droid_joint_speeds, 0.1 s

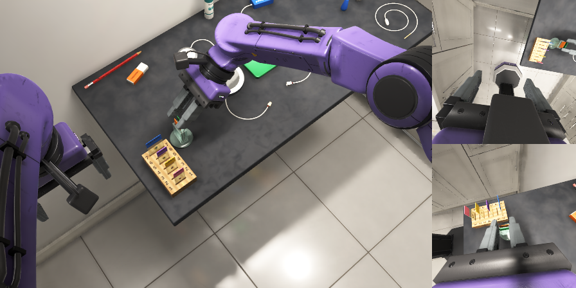R joints 104 7 17 48 50 -70 95, 661 -85 94, 4 70 -72, 100 -7 -1, 24. L joints 145 5 21 79 7 -83 45, 566 157 281, 0 0 -100, 0 -100 0, 94. Torso joints 789. Camera 285 109 830, 34 -27 -90, -62 -79 0

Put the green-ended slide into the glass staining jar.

[0.00, 0.00, 0.00, 0.00, 0.00, 0.00, 0.00, 0.78, 0.00, 0.00, 0.00, 0.00, 0.00, 0.00, 0.00, 0.00, 0.000]
